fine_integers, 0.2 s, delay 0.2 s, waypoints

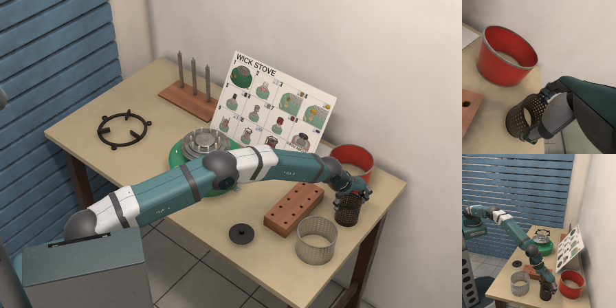R 214 -761 73, 0 0 -100, 18 -98 0, 72, tips 16 2 124, 21 89 125, 4 88 125. Base. Camera -827 -122 1427, 69 -17 -70, -24 -97 0
21440,-76069,7331,31268,2873,-24,7199,1565,154,12437,2128,8902,12535,436,8803,12530,0,0,0

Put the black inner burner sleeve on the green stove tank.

21431,-76008,7292,31273,2835,-53,5495,1568,1340,12537,2108,8178,12631,436,8603,12530,1,0,-9
